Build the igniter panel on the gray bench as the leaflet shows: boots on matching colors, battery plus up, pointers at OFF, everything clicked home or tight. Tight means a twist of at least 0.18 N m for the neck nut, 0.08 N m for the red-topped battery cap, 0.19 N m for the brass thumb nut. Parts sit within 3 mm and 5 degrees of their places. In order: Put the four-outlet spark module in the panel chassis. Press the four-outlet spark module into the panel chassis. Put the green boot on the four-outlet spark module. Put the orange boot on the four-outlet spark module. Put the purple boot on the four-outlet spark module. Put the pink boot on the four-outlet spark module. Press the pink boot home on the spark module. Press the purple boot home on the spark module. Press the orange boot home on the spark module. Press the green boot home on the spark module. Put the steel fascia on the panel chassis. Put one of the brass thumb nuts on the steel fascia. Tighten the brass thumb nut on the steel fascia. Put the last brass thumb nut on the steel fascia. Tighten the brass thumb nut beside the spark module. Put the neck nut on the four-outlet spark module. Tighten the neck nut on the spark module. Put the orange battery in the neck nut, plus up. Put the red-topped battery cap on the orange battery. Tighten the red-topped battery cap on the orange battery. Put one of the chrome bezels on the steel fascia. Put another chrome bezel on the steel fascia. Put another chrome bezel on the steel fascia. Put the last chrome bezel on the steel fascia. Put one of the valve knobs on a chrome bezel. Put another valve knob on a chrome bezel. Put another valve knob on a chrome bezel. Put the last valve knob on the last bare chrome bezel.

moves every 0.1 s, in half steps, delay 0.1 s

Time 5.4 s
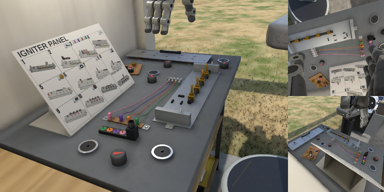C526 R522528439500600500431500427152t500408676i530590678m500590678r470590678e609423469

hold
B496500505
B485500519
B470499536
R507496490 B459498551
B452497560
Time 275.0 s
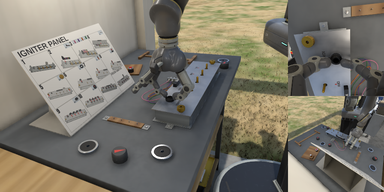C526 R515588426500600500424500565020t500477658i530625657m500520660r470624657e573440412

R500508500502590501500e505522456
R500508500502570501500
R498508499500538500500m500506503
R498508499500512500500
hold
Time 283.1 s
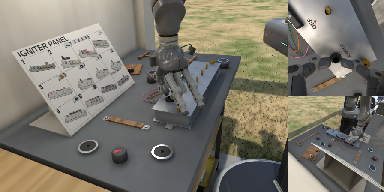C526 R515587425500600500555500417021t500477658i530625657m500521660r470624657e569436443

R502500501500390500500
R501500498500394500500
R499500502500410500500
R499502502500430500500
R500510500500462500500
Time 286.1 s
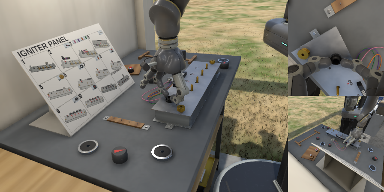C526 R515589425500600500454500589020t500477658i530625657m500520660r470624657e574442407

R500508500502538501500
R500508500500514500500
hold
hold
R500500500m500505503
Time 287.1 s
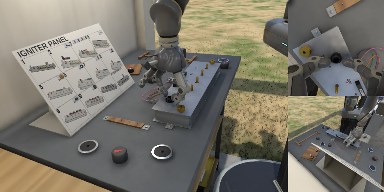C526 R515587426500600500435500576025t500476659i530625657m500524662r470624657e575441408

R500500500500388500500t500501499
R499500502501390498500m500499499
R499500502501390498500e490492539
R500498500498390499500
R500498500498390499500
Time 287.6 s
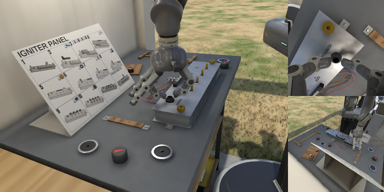C526 R515587425500600501402500478022t500477658i530625657m500522660r470624657e572438421

R499500502500390500500
R500502500500390500500
R501500498500392500500
R500500500500392500500e494500534
R499500502500390500500
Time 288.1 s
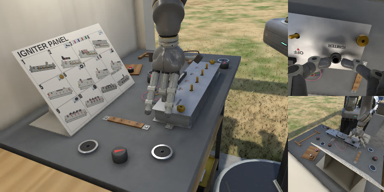C526 R515587425500600500473500404021t500477658i530625657m500522660r470624657e570436433

R500500500500390500500
R500500500501390498500
R500500500501390498500
R500500500498390499500
R502500501498390499500e493504536
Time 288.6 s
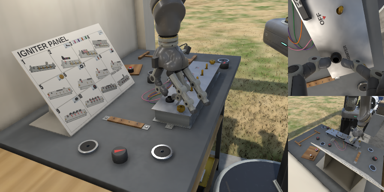C526 R515587425500600501572500431021t500477658i530625657m500522660r470624657e568437444

R499500502500394500500
R500500500500410500500
R500502500500432500500
R500510500500462500500
R501518498500494500500
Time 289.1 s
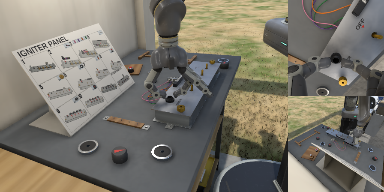C526 R515587426500600500600500508021t500477658i530625657m500522660r470624657e567438452

R500514500500528500500
R502506501500556500500m500500501
R502506501500580500500
R500506500500598500500
R500506500500606500500m500501502
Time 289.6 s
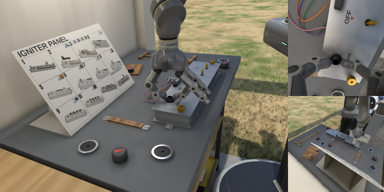C526 R515589425500600500593500463020t500477657i530625657m500521659r470624657e566438449

R500506500500608500500t500499502e505498456
R500506500500608500500m500501503
R500506500500608500500
R500506500500608500500t500498502
R500506500500608500500m500502503
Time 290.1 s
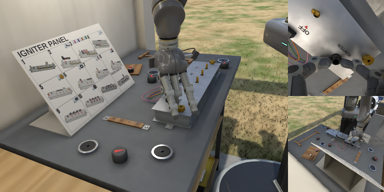C526 R515589425500600500516500401020t500477657i530625657m500520659r470624657e568437439

R500506500500606500500t500498502
R502506501500606500500m500503503
R502508501500608500500e504506451
R502508501501608498500
R502508501501606498500m500504503
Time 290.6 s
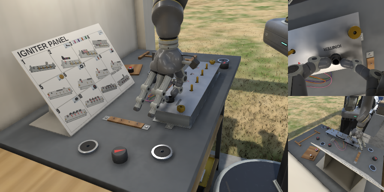C526 R515589425500600500424500435020t500477658i530625657m500520660r470624657e570437428

R500508500500608500500t500498502
R502508501502608501500
R502508501502608499500m500505503
R502508501500606500500
R501506502500606500500t500499500
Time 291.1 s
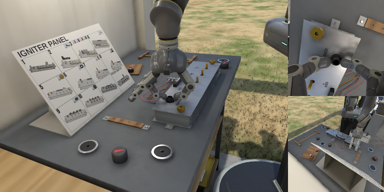C526 R515589425500600500405500530021t500476659i530625657m500520659r470624657e572440416

R501506504500608500500t500501499e508522446
R501506502500606500500m500505504
R502506501500590500500t500501499m500506504
R501506502501568498500
R503506503501538498500
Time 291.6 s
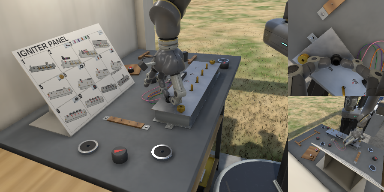C526 R515589425500600500466500594021t500476658i530625657m500520659r470624657e575444404

R502506501500514500500m500506505
hold
Rm500506505
R500500500500500500500
hold
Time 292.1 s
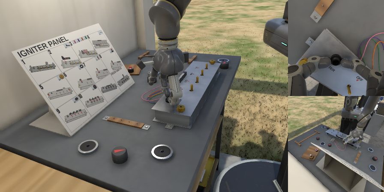C526 R515589425500600501477499597021t500476658i530625657m500521660r470624657e575445401

Rm500506504
hold
R500500500500500500500
hold
hold
hold
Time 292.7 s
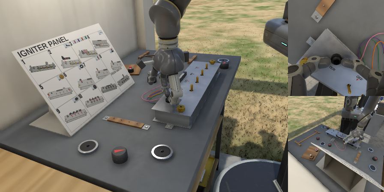C526 R515588425500600501476499597022t500476658i530625657m500522661r470624657e576445401

R499502502m500505502
R501506502t500494500m500512502
R501508502498500499500m500513501
R501504502498496499500m500504498
R500500500498488499500m500497497
R500500500500466500500m500495498
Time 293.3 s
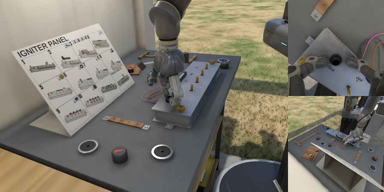C526 R515590426500600500473500596038t500471658i530625657m500532662r470624657e575445401

R500500500500444500500
R500500500500420500500
R500500500500400500500
R500500500498392499500
R502500501498390499500
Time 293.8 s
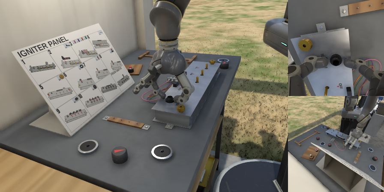C526 R515590425500600500416500554035t500470658i530625657m500528660r470624657e573442410

R499502502500390500500
R500506500500396500500
R500504500500412500500e491496531
R499500502500432500500
R500500500500462500500
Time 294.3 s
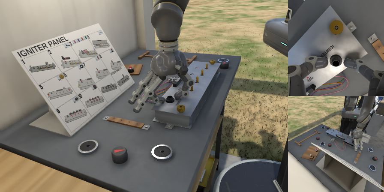C526 R515590426500600500407500462034t500470658i530625657m500528660r470624657e570439422

hold
hold
hold
Rt500503500m500495500
Rt500504500
Rt500504500m500495500
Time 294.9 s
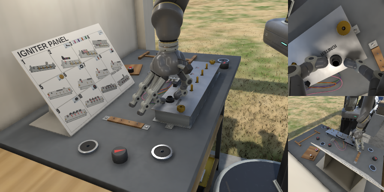C526 R515591425500600500412500453033t500470658i530625657m500527660r470624657e569439424

R502500501498502499500t500504500m500495500
R502500501498504499500m500495500
R500500500500506500500t500503500m500500499
R500500500500512500500t500501498i500499501m500494497r500499500
R502502501500518500500t500508495i500494505m500484491r500494505
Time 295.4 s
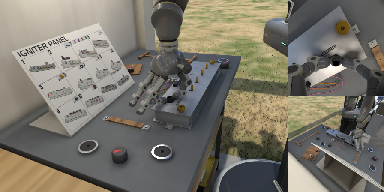C526 R515590425500600500411500455025t500475659i530625657m500523661r470624657e569439424

R502502501500532500500t500514491i500493506m500474485r500493506
R502502501501544498500t500515492i500492506m500474485r500492506
R502502501501552498500i500492506m500474486r500492506
R502502501500550500500t500515492i500492506r500492506
R502502501500532500500i500492505m500473485r500492505
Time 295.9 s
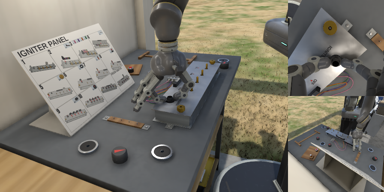C526 R515591425501600500401501487022t500476657i530616664m500521659r470615664e570440420

Rt500516491i500492505r500492505
Ri500492505r500492505
Ri500492505r500492505
R502502501500504500500i500492505r500492504
R502502501500516500500i500492504r500493503
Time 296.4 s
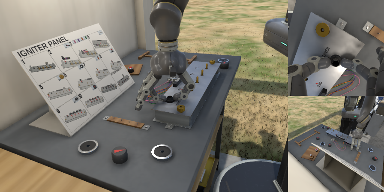C526 R515590425500600500400500501021t500476657i530604672m500521659r470603672e570440419

R502504501500528500500
R502504501502530501500r500496502
R502504501500528500500i500497501
R502504501500520500500
hold
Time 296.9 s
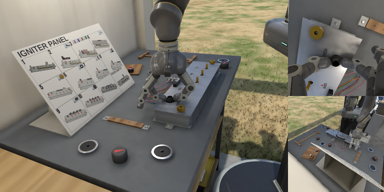C526 R515590425500600500402500520022t500476657i530596676m500521660r470595676e571440417

hold
R502504501500510500500
R502504501500518500500
R502506501500520500500
R502506501500518500500e500508485
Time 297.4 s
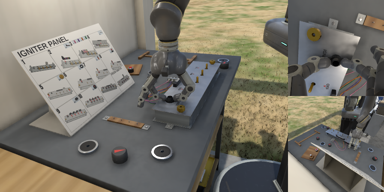C526 R515590425500600500404500528022t500476657i530594676m500521660r470594676e571440416

R501506502m500472483
hold
hold
R500500500500500500500
hold
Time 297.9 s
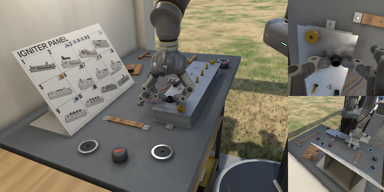C526 R515590425500600500406500534022t500476657i530594676m500521660r470594676e572441414

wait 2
Rt500510495m500482490
Rt500502499m500496499
Rt500499500m500501500
Rt500497500m500503500
Rt500496500m500504500
Rt500493501i500506497m500507500r500506497
Rt500495501i500516491r500516491
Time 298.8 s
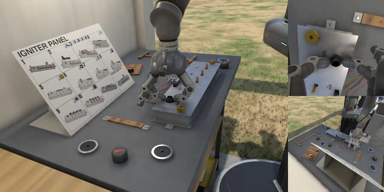C526 R515590425500600500406500534028t500473657i530594676m500525661r470594676e572441414

Ri500517491m500503500r500520489
Ri500516490r500520488
Ri500514491r500515489
Ri500512491r500510492
R501498502500502500500i500509493
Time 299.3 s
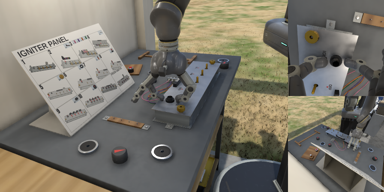C526 R515590425500600500406500534036t500469658i530618663m500529661r470620661e572441414

R501492502500504500500i500504496r500503497
R501480502i500504496r500501499
R500472500r500501499
R500472500i500505496r500504496
R500478500r500504497
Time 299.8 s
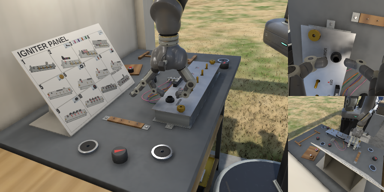C526 R515586425499600500407500536036t500469658i530621660m500529661r470622659e574438415

R500490500501500498500i500503497
Rr500502498
hold
hold
Rt500499501m500501501
Rt500489511m500511510
